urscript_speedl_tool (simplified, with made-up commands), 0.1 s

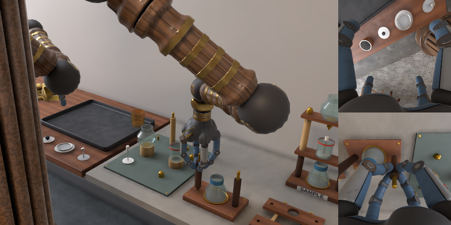R 118 704 1135, 0 100 0, -15 0 99, 17, tips 0 -18 178, 17 0 178, 0 19 178, -19 0 178. L -521 597 1458, 0 100 0, 94 0 -35, 195, tips 0 110 179, 110 0 179, 0 -110 179, -110 0 179. Base. Camera 1592, 1 41 91, 100 -2 0

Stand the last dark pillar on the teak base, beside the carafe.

right: speedl(in_tool([0.007, -0.001, 0.024, 0.00, 0.00, 0.00]), a=5)
right: rq_move(252)
right: set_thumb([0.000, 0.000, 0.000])
right: set_index([0.000, 0.000, 0.000])
right: set_middle([0.000, 0.000, 0.000])
right: set_ring([0.000, 0.000, 0.000])
left: speedl(in_tool([0.000, 0.000, 0.000, 0.00, 0.00, 0.00]), a=5)
left: rq_move(0)
left: set_thumb([0.000, 0.000, 0.000])
left: set_index([0.000, 0.000, 0.000])
left: set_middle([0.000, 0.000, 0.000])
left: set_ring([0.000, 0.000, 0.000])
set_base([0.000, 0.000, 0.00])
